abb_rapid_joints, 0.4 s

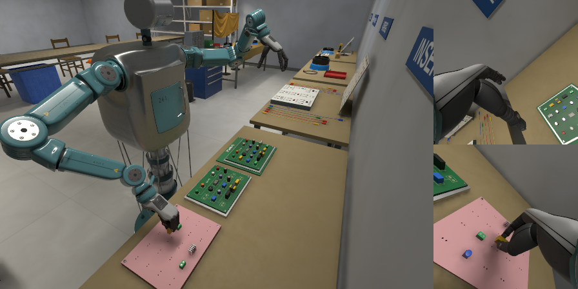R joints 36 78 -74 115 14 -39 76, 397 -372 52, 4 0 -100, 100 -1 4, 0, tips 15 35 124, 17 57 125, 6 44 69. L joints 78 60 -33 109 70 -105 34, 471 349 449, 0 0 -100, -100 0 0, 96, tips 15 12 123, 21 -106 124, 4 -106 125. Torso joints 387. Base. Camera 754 -714 682, -40 75 -53, 88 48 1
T_ROB_R: MoveAbsJ [35.8,77.6,-73.5,115.0,13.8,-38.8,76.0], vmax, fine, tool0;
T_ROB_R: g_MoveTo 0.1;
T_ROB_R: Set_thumb [15.0,35.3,123.8];
T_ROB_R: Set_index [16.7,57.0,125.4];
T_ROB_R: Set_middle [6.5,43.9,68.7];
T_ROB_L: MoveAbsJ [78.2,59.8,-32.6,109.0,69.6,-104.9,33.9], vmax, fine, tool0;
T_ROB_L: g_MoveTo 96.0;
T_ROB_L: Set_thumb [15.2,12.0,123.1];
T_ROB_L: Set_index [21.2,-105.7,124.2];
T_ROB_L: Set_middle [4.1,-106.2,125.3];
Set_torso [386.8];
Set_base [0.0,0.0,0.0];

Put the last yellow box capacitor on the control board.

T_ROB_R: MoveAbsJ [41.0,67.7,-75.9,123.8,12.7,-57.5,78.1], vmax, fine, tool0;
T_ROB_R: g_MoveTo 0.3;
T_ROB_R: Set_thumb [16.9,47.7,119.6];
T_ROB_R: Set_index [18.1,45.7,121.3];
T_ROB_R: Set_middle [6.5,43.9,64.9];
T_ROB_L: MoveAbsJ [78.2,59.8,-32.6,109.0,69.6,-105.0,33.9], vmax, fine, tool0;
Set_base [-0.1,-0.3,0.0];
